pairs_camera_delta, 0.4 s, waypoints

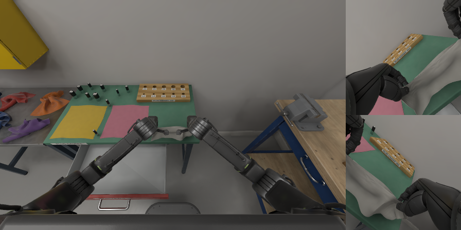R 87 68 698, 0 55 83, -1 -83 55, 0, tips 14 33 104, 18 46 106, 3 44 105, -11 39 103, -23 40 92. L -92 70 697, 0 56 83, 1 83 -56, 1, tips 13 -37 102, 18 -49 105, 4 -52 104, -11 -46 102, -23 -49 92. Base. Head 0 52. Camera 1496, 0 -61 -79

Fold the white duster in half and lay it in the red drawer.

R: position x=+0 y=-2 z=+20 rotation rx=+0.1 ry=+0.0 rz=+0.0 thumb thumb_x=+0 thumb_y=+13 thumb_z=-5 index index_x=-1 index_y=-9 index_z=-4 middle middle_x=+1 middle_y=-4 middle_z=-2 ring ring_x=+0 ring_y=+1 ring_z=+0 little little_x=+0 little_y=+0 little_z=+0 | L: position x=+0 y=-1 z=+18 grip=-1 thumb thumb_x=+1 thumb_y=-7 thumb_z=-3 index index_x=-1 index_y=+8 index_z=-3 middle middle_x=+0 middle_y=+0 middle_z=+0 ring ring_x=+0 ring_y=+0 ring_z=+0 little little_x=+1 little_y=-1 little_z=+0 | base forward=+0 left=+0 turn_left=+0.0 | head pan=-0.1 tilt=+0.0
